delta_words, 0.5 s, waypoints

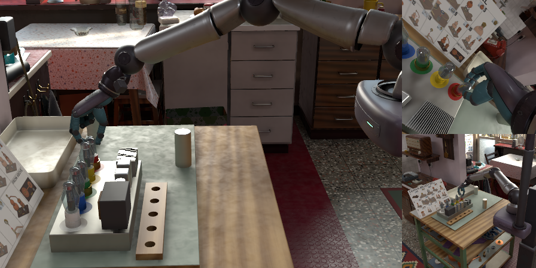R -293 567 1314, 0 100 -1, -99 0 -16, 19, tips 15 29 124, 24 64 125, 5 62 125, -10 43 56, -22 42 51. Base. Camera 703, 0 39 92, 100 1 0

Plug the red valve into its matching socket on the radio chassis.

R right 3 down 17 near 1 tipaway 0 close 15t504531487i498484495m500486493r500500500l500500500 B500500500
